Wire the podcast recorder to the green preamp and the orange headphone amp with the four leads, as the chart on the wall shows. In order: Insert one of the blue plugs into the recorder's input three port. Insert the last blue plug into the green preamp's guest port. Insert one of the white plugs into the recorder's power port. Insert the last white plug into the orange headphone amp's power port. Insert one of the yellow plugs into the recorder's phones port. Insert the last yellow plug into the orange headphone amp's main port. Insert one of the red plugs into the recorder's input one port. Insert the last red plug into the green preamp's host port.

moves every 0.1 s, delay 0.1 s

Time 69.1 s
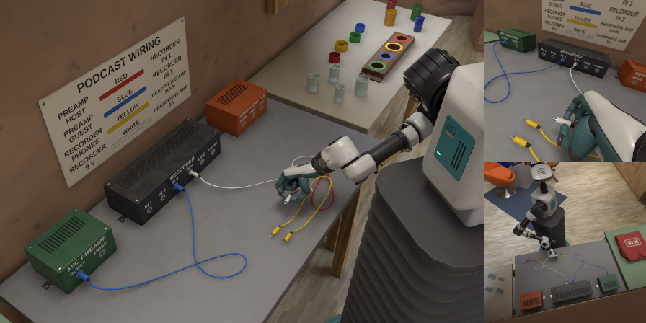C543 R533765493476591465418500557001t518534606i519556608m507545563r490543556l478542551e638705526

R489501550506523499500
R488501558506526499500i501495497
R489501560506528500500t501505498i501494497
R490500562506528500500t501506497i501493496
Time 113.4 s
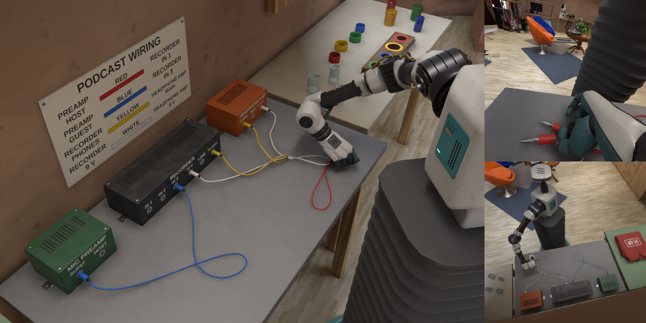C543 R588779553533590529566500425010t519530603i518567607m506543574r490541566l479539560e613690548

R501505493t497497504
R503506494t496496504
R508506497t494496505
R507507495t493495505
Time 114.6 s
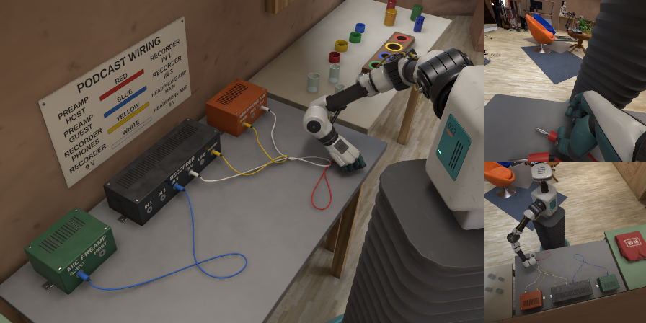C543 R592779548532590530566502425012t520528606i518567607m506543574r490541566l479539560e616688549

R501505501t488493504
R501499501t487493504
R500489501
R499477500t490495501
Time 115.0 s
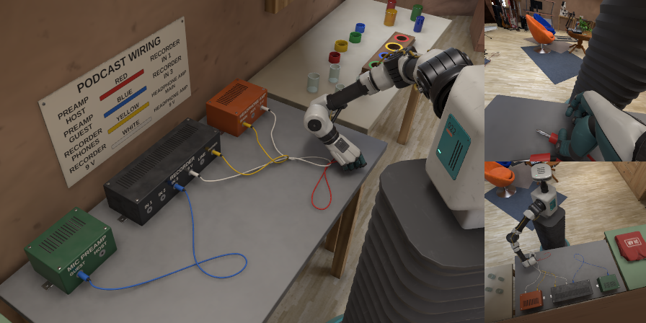C543 R593776549531590529566501425017t509523610i518567607m506543574r490541566l479539560e616685550

R499471498t497499499
R500474497t507504497
R501483497t509506497
R501491498t508505498
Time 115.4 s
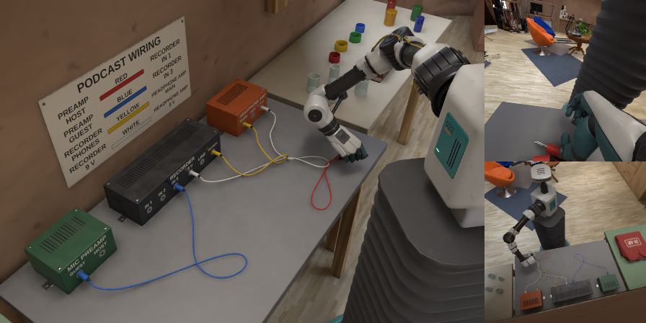C543 R592768549532590529566500425015t513525608i518567607m506543574r490541566l479539560e612673555

R500496499
hold
hold
R494504503
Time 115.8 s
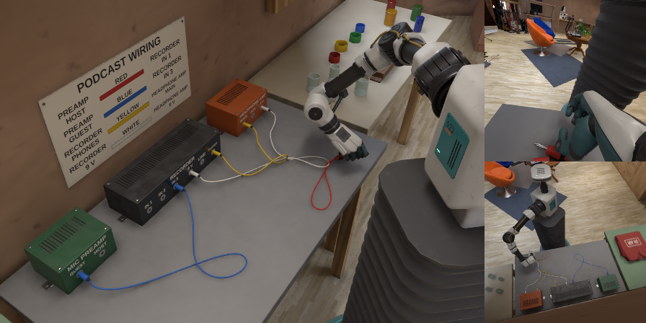C543 R593768549532590528566500425012t517528607i518567607m506543574r490541566l479539560e612672556

R488510507
R483515509
R483517510
R489518507
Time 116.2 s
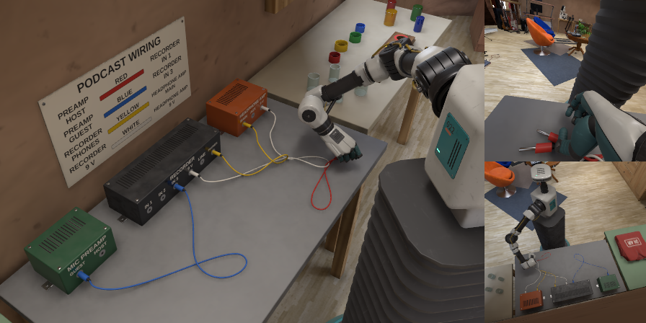C543 R586775553533590528566500425012t517528607i518567607m506543574r490541566l479539560e612685550

R495517502
R498511499
R497504498501500500500
R499500499
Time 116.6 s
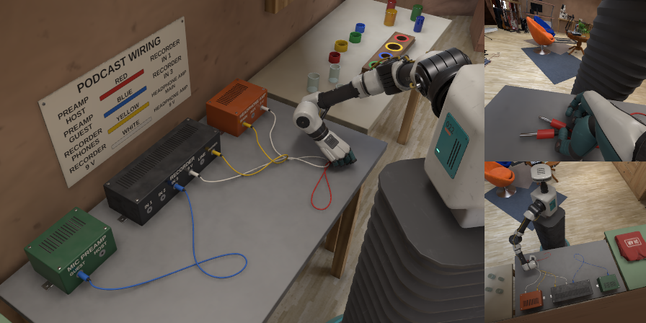C543 R585779553533590528566500425012t517528607i518567607m506543574r490541566l479539560e611692547

R501500500
R503500502
R503500502
R501500500
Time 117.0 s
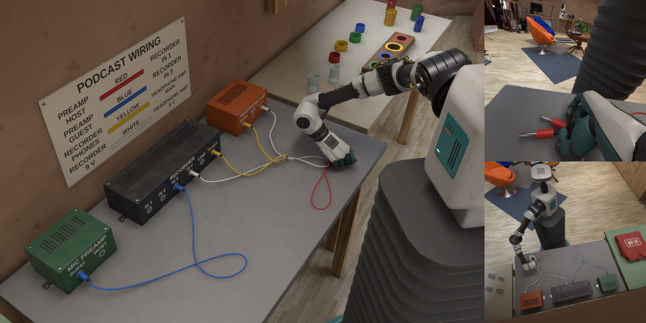C543 R586780554533590529566500425012t517528607i518567607m506543574r490541566l479539560e611692547

R499500497
R497500495t501500499
R496500495
R499500498
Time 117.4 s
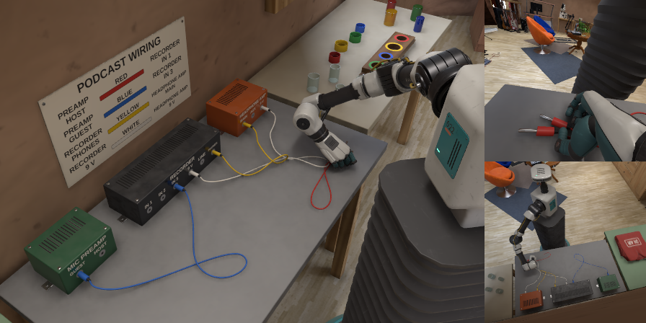C543 R585780553533590529566500425012t518528606i518567607m506543574r490541566l479539560e611693546

R503499500
R503499501t499500500
hold
Rt499499501
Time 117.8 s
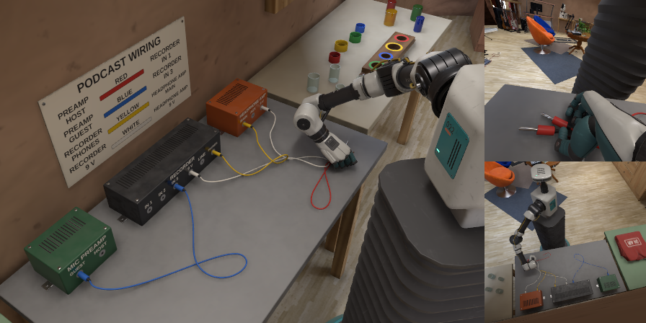C543 R586781553533590529566500425012t518528605i518567607m506543574r490541566l479539560e611693546

hold
hold
hold
R502499497t499499501
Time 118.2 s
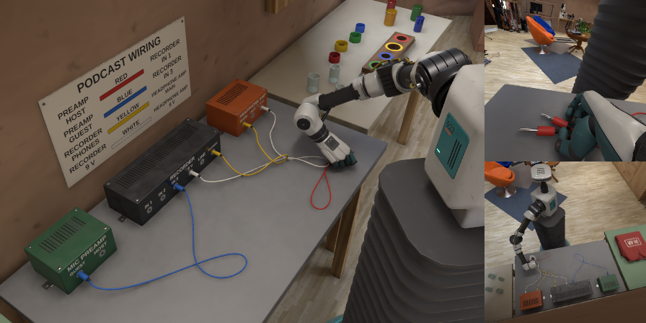C543 R586780553533590529566500425012t517528606i518567607m506543574r490541566l479539560e611693546

R504499496
R505499495
R505500495
R504501495
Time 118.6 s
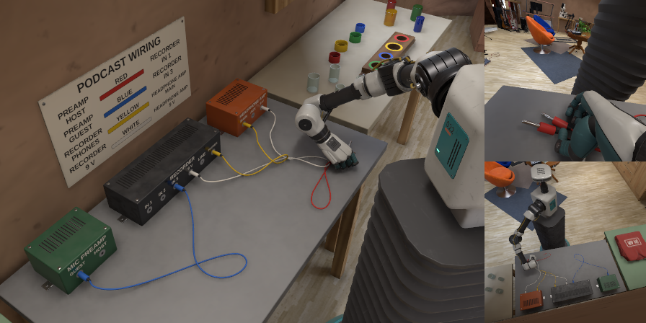C543 R588781552533590529566500425013t517527607i518567607m506543574r490541566l479539560e613692546

R504501495t500501500
R504501495
hold
R502501498
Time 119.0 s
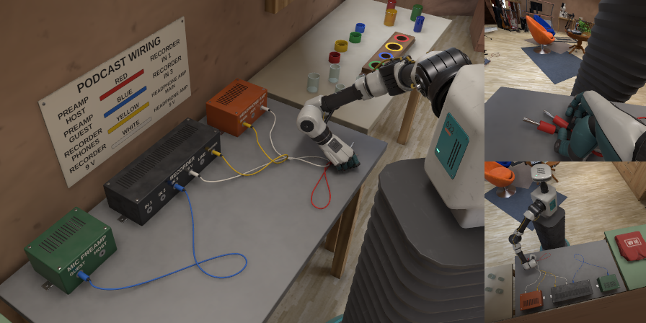C543 R588781551533590529566501425013t518527606i518567607m506543574r490541566l479539560e613692547

Rt498502500
Rt499501500i500495500
Rt499500500
hold
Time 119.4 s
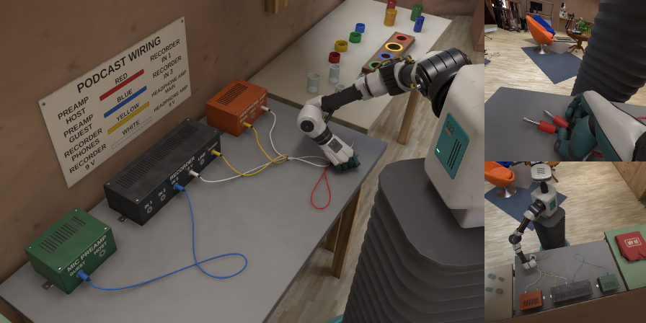C543 R588781551532590529566501425012t518527606i518563608m506543574r490541566l479539560e614692547

Ri501495500
hold
Ri501495500
Ri500495500
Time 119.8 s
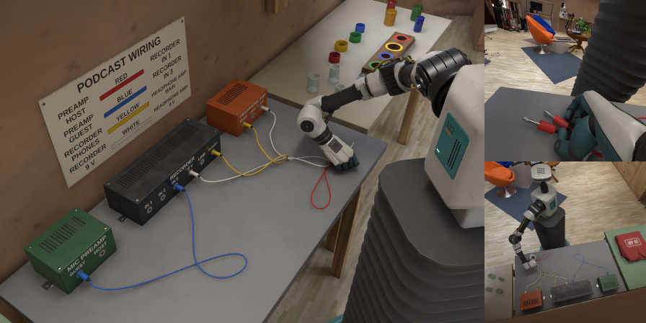C543 R588781551532590529566501425009t518526606i519558608m506543574r490541566l479539560e614692547

Ri500495500
Ri500495500
Ri501495500
Rt499502500i500498499
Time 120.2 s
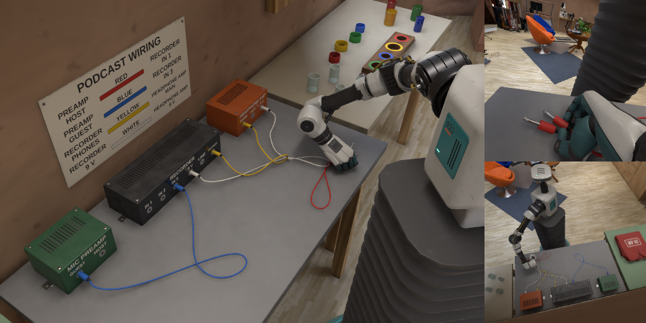C543 R588781551533590529566501425007t518526606i519554608m506543574r490541566l479539560e614692547

Rt499507498i501495496m500500498r500500498l500501498
Rt500511496i502492494m500500497r500500497l501500497
Rt500511496i502490494m500500497
Rt500510496m500500497r500500497l501500497
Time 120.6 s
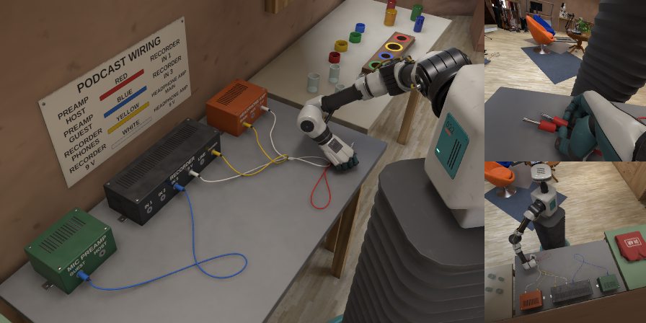C543 R588781551533590529566500425003t519532606i521556610m506543571r490540563l479539557e614692547

Ri499486492m500500497r500500497
Rt500509495m500500497l500500497
Rt500509495m500500497r500500497l500500498
hold
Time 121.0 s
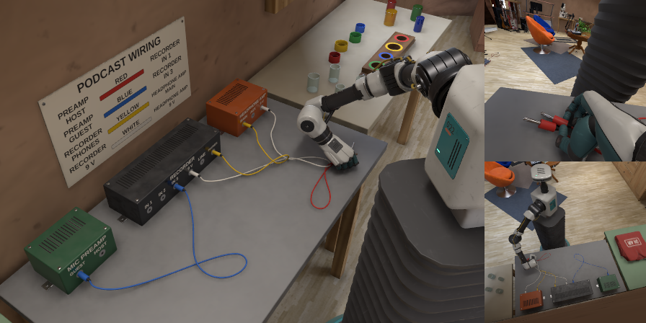C543 R589781551533590529566500425002t519532607i519556610m506543568r490540560l479539554e614692547

Rm500500497r500501497l500501498
hold
Rm500500497l500501498
Ri503485492m500501498r499501498l500501499
hold
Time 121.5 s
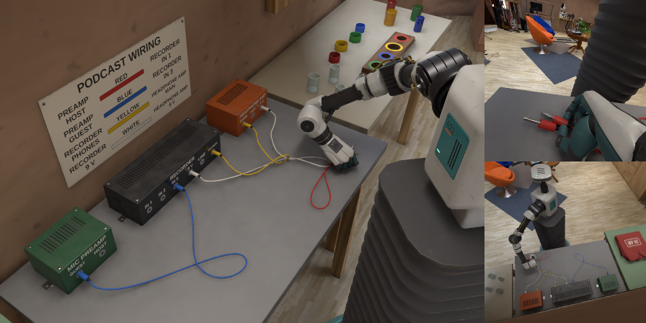C543 R589781551533590529566500425002t519532607i518556610m506544564r490542557l479541552e614692547

hold
hold
Rt499510494i503485491m500501499r500501499l500501499
hold
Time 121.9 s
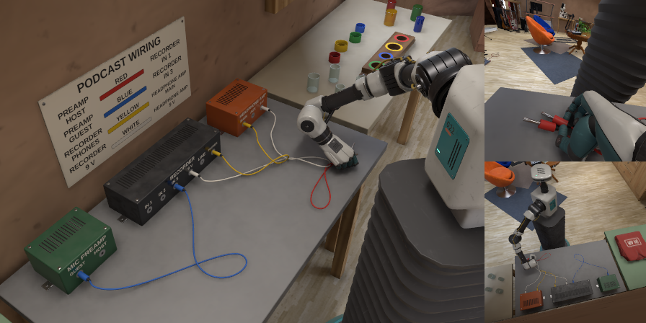C543 R589781551533590529566500425003t519532607i518556610m506545563r490542556l478541551e614692547

R501497499
R501490498
R505487494
R509490488
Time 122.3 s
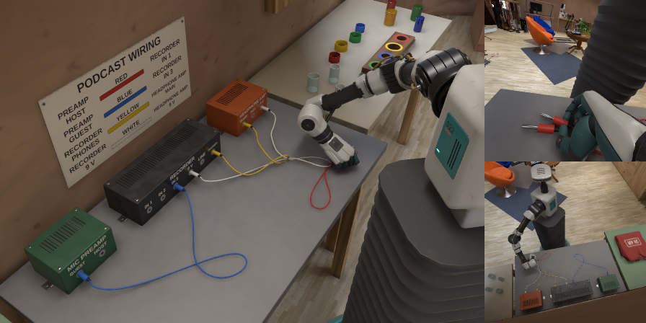C543 R590778550533590529566500425003t518532607i519556610m506545562r490543556l478542550e614689548

R512497485
R511502486
R508506490
R503507495
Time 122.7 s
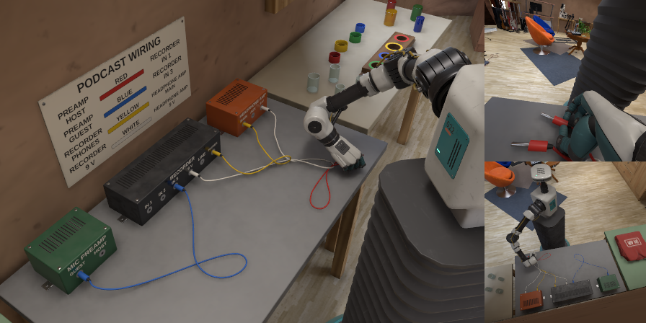C543 R594780545533590529566500425003t518532607i519556610m506545562r490543556l478542550e617688549

R500505498
hold
hold
hold
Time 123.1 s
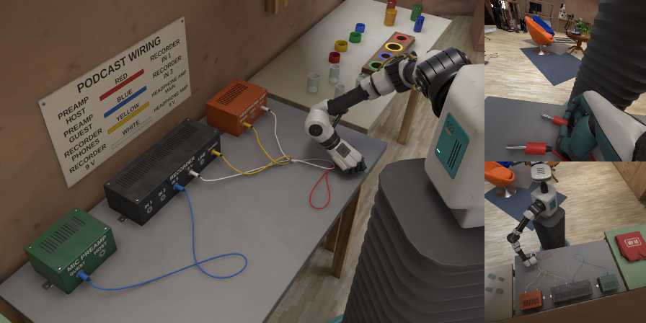C543 R594780545533590529566500425003t518532607i519556610m506545562r490543556l478542550e618690548

hold
Rt500509495i502486492
Rt500504498i501493497
Rt500499500i499500500
Rt500497500i499503500
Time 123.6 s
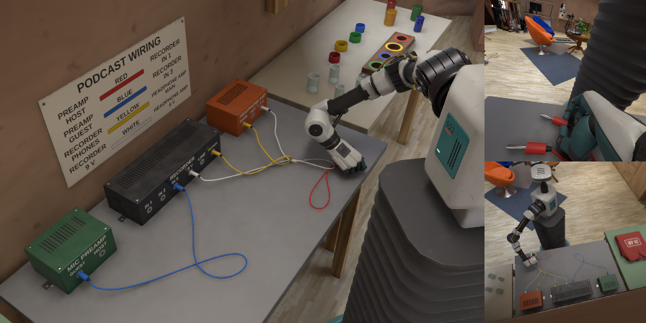C543 R594780545533590529566500425004t518532607i519556610m506545562r490543556l478542550e618690548

Rt500495500i500505499
Rt499491499i499512498m500499504r500498502l500499501
Rt499492499i499510498m500499506r500498506l501498505
Rt499497499i499505498r500499505l500498504
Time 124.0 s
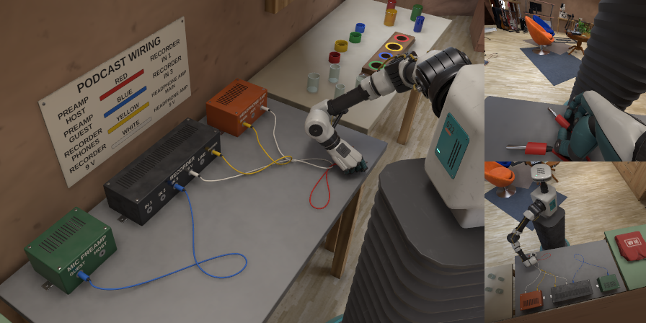C543 R594781545533590529566500425017t517524607i518566609m506544566r490541558l478541552e618690548

Rt500504500m500500506r500499504l501499506
R500500499m500500505r500500502
R501501500t500502500i500498500m500499506r500500505l501499504
R502501501t500504500i500495501
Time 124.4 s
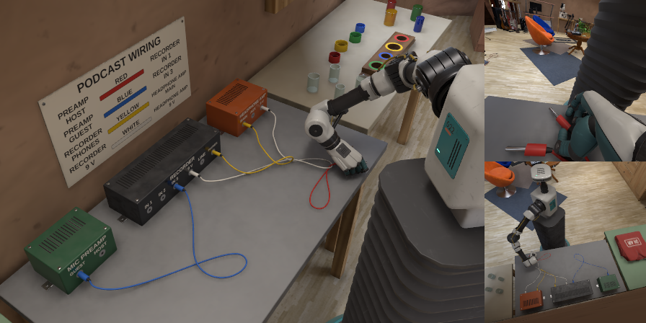C543 R594781545533590529566500425013t517527607i518566608m506544573r490540564l479539559e618690547

Rr500500503
Ri500495500
R499499499t500503500i501494500
Rt500503500
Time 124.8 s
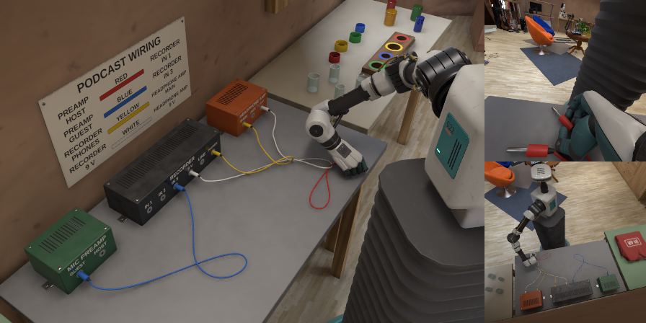C543 R595781545533590529566500425007t518530607i518560609m506543575r490540566l479539559e618690548

Rt500499499i500499499
Rt500503498i501496497m500500498r500500499l500501499
Rt500507496i501493495m500500497r500500497l501500497
Rt500506497i501495497m500500497
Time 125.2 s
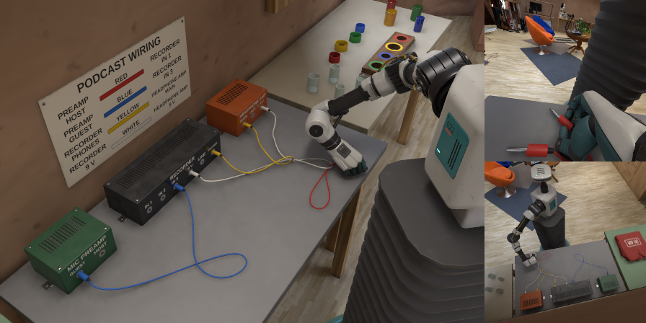C543 R595782546533590529566500425004t518532606i518559607m506543572r490540564l479539557e618690547

Rt500504498m500500497r500500497l501500497
Rm500500497r500500497l501500497
Rm500500497
Rt500503499i501494498m500500497r500500497l500500498
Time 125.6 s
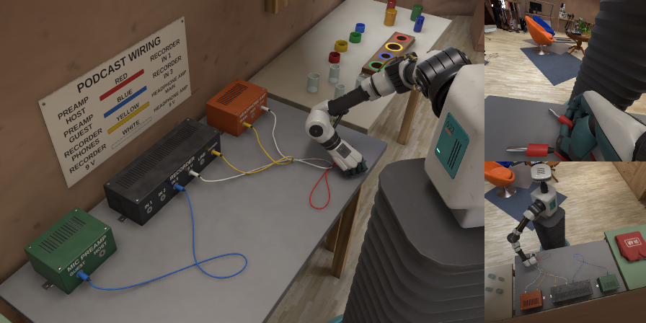C543 R595781545533590529566500425003t518533605i518560607m506543568r490540560l479539554e618690547

Rt500502499m500500497r500501497l500500498
Ri501494498m500500497l500501498
Rm500500497r500501498
Rm500500497l500501499
R499499499
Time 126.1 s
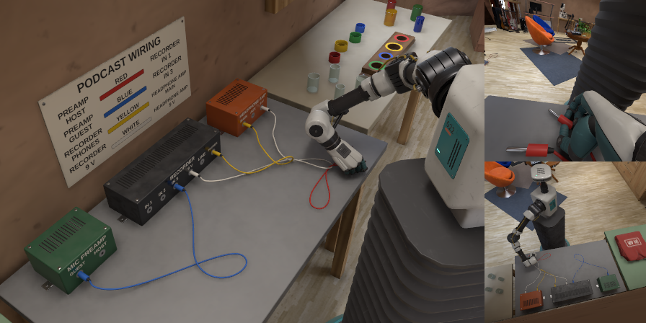C543 R595781545533590529566500425003t518533606i518559608m506543564r490541558l479540552e618690547

Rm500501499r499501499l500501499
hold
Rm500501499l500501499
Rr500501499
hold
Rt500501499i500496498
Rt500501500i500499500
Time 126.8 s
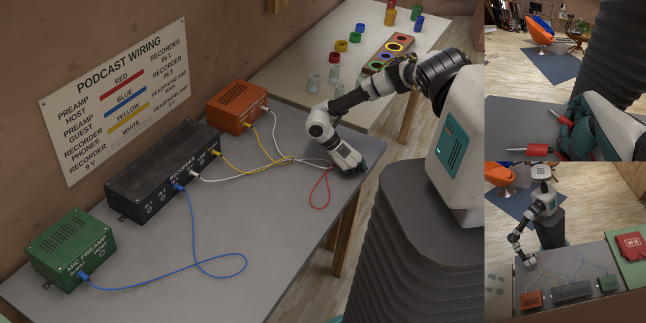C543 R595781545533590529566500425004t518533606i518559608m506545563r490542556l478541551e618690547

Rt500498500i500502500r500499501
Rt500496500i500504500
Rt500495501i500505500
Rt500496500
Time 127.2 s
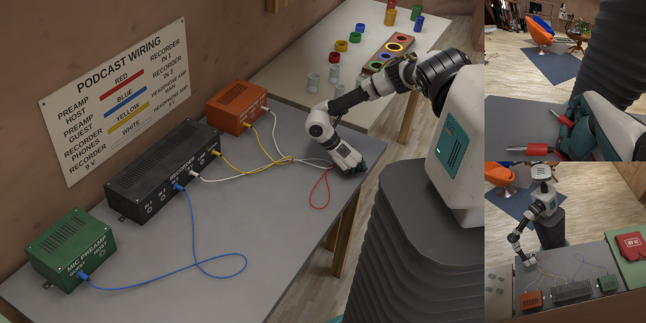C543 R594782545533590529566500425009t518530606i518563608m506545563r490541557l478541551e618690547

hold
hold
R499499500500502500500i499501500
R498499499500508500500
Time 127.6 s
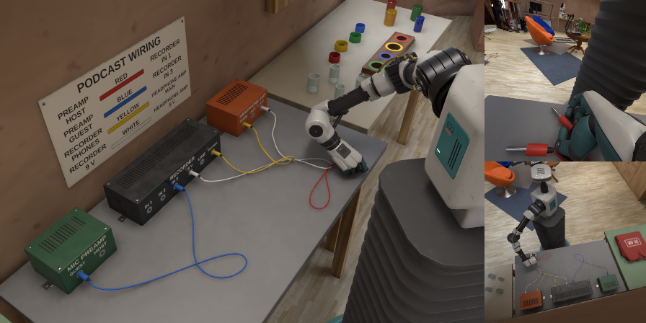C543 R594782545533590529566500425012t518528606i518565608m506545563r490541557l478541551e618690547

R496499498500514500500
R496499498500517500500
R496499498500516500500
R498499499500510500500t499500500
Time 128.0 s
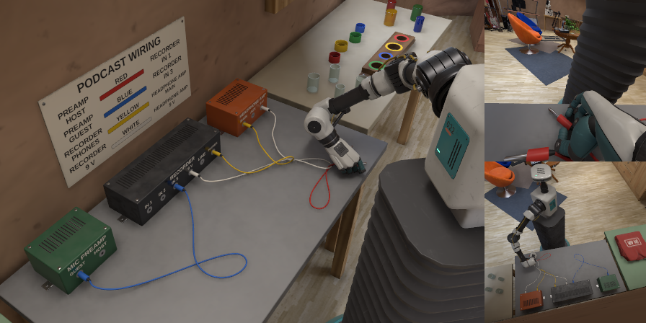C543 R593782545538590520548500412012t518528606i517565608m506545563r490541557l478541551e617690548

Ri500500501
hold
Rt500504501i501495501m500499512r500499509l501498509
hold
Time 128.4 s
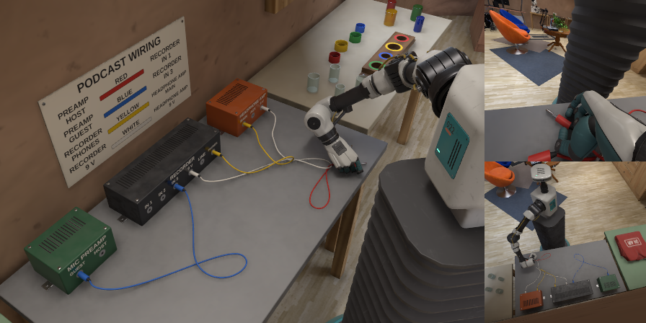C543 R593781545539590519545500411012t517528606i518565608m506545563r490541557l478541551e617690548

Ri500495500
Rt500503500i500494499
hold
Rt500499499i500499499
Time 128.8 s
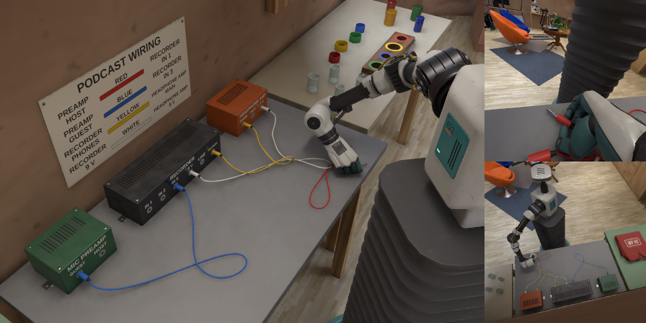C543 R593781545539590519545500411005t518531607i518559608m507543574r490540566l479539560e617690548

Rt500503498i501496497m500500498r500500498l500500498
Rt501507496i502493495m500500497r500500497
Rt500505498i501495498m500500497l500500497
Rt500503499m500500497r500500497
